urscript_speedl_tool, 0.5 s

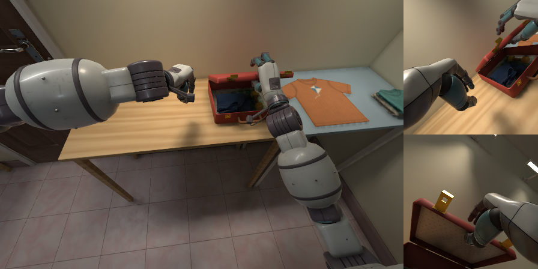R 207 379 578, -11 40 91, -4 -91 40, 36, tips 21 29 153, 30 86 154, 6 86 154. L -54 418 491, 9 95 29, -26 30 -92, 22, tips 21 -37 153, 30 -79 154, 6 -79 154. Base. Head -6 54. Camera 598, 0 81 59, 100 0 0

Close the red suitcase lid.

speedl(in_tool([0.001, -0.052, -0.015, -0.07, 0.00, -0.01]), a=5) # right
rq_move(179) # right
set_thumb([0.000, 0.002, 0.002]) # right
set_index([0.000, 0.000, 0.000]) # right
set_middle([0.000, 0.000, 0.000]) # right
speedl(in_tool([0.000, 0.000, 0.000, 0.00, 0.00, 0.00]), a=5) # left
rq_move(209) # left
set_thumb([0.000, 0.000, 0.000]) # left
set_index([0.000, 0.000, 0.000]) # left
set_middle([0.000, 0.000, 0.000]) # left
set_base([0.000, 0.000, 0.000])
set_head([0.00, 0.00])
